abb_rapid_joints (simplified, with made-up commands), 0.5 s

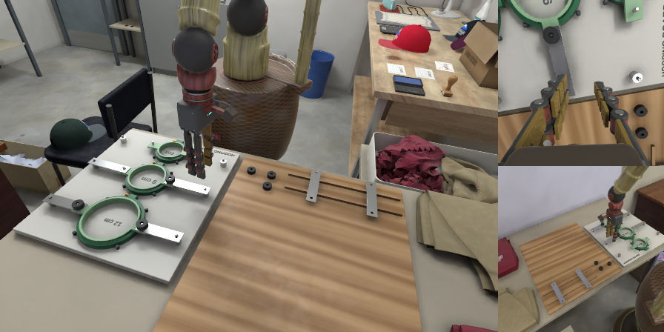R joints -25 8 33 108 -1 30 105, 450 197 96, 1 -1 -100, -98 -20 -1, 38. Torso joints 214. Base. Camera 832 615 559, -62 -45 -64, -61 79 4
MoveAbsJ [-25.4,7.8,33.2,107.9,-1.0,30.5,104.5], v10, fine, tool0;
g_MoveTo 38.3;
Set_torso [213.6];
Set_base [0.0,0.0,0.0];

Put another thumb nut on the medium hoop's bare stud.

MoveAbsJ [-36.3,6.4,34.2,109.8,-0.1,29.2,62.5], v200, fine, tool0;
Set_base [0.1,0.0,0.0];
